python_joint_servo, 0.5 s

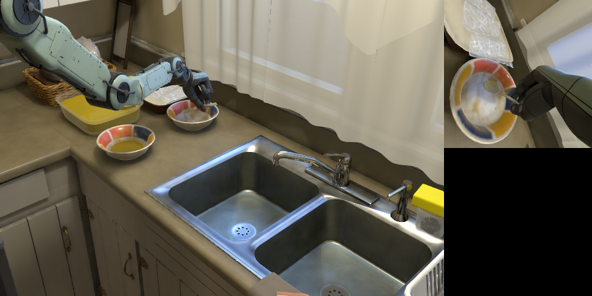R joints -24 38 48 -16 -37 -8, 815 282 1001, 33 -23 -91, 82 55 15, 6, tips 20 41 148, 31 65 150, 8 66 149, -13 52 67. Torso joints 841. Camera -249 -966 1803, 58 63 -52, 74 -68 1
arm.servo_j([-0.417, 0.672, 0.829, -0.287, -0.653, -0.133])
arm.gripper.move(0.006)
arm.move_thumb(0.020, 0.041, 0.148)
arm.move_index(0.031, 0.065, 0.150)
arm.move_middle(0.008, 0.066, 0.149)
arm.move_ring(-0.013, 0.052, 0.067)
torso.move(0.841)

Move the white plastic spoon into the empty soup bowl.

arm.servo_j([-0.417, 0.715, 0.627, -0.370, -0.496, -0.033])
arm.gripper.move(0.000)
arm.move_thumb(0.022, 0.051, 0.145)
arm.move_index(0.030, 0.061, 0.148)
arm.move_middle(0.008, 0.062, 0.148)
